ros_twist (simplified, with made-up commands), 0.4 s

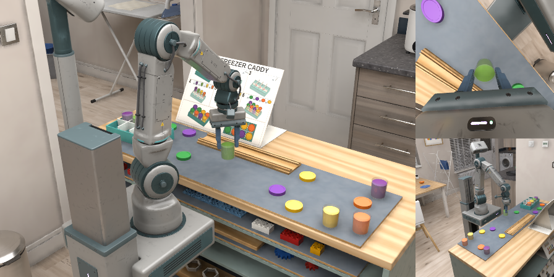R 396 -5 119, -1 -1 -100, -76 65 0, 47. Base. Camera -840 -948 910, 69 57 -44, 63 -78 -2

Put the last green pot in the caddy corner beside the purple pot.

twist: {linear: {x: -0.009, y: 0.236, z: 0.022}, angular: {x: 0.00, y: 0.00, z: 0.00}}
gripper: {position: 0.034}
cmd_vel: {linear: {x: 0.000, y: 0.000}, angular: {z: 0.000}}
